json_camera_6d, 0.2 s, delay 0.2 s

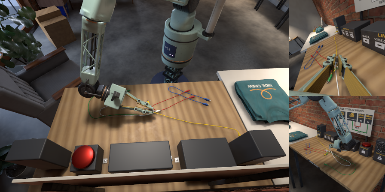R 23 75 788, 90 36 26, -34 93 -9, 10. Camera 770, -1 -58 -82
{"arm": {"position": [0.023, 0.075, 0.788], "rotation": [0.274, 0.004, -0.962, -0.344, 0.934, -0.094], "gripper": 0.010}}

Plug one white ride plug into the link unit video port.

{"arm": {"position": [0.013, 0.100, 0.760], "rotation": [-0.081, 0.295, -0.952, -0.485, 0.823, 0.297], "gripper": 0.000}}
